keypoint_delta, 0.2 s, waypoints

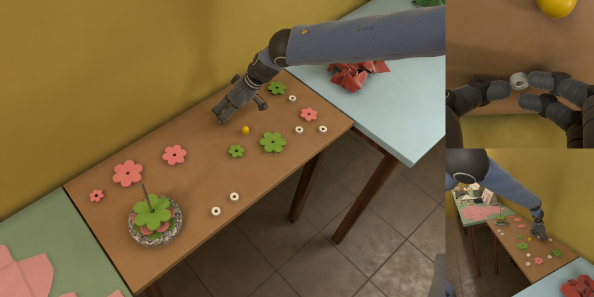R 6 885 770, -43 90 13, -61 -18 -77, 12, tips 0 -21 158, 15 18 160, -15 9 160. Base. Camera 893, 0 82 58, 100 0 0

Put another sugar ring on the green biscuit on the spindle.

R500500500493498491508502510t500504499i500497499m500499499
